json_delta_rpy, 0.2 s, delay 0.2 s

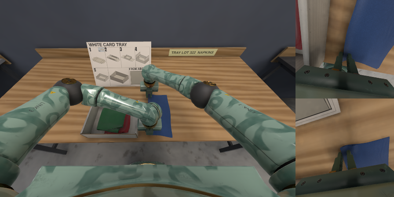R 556 -8 18, 0 2 -100, -1 -100 -2, 14. L 310 -7 20, -1 1 -100, 1 -100 -1, 14. Base. Head 0 54. Camera 137 0 570, 58 0 -81, 0 -100 0

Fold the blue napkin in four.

{"right": {"position": {"x": -0.7, "y": 6.8, "z": -1.0}}, "left": {"position": {"x": 0.3, "y": 6.8, "z": -1.3}}}
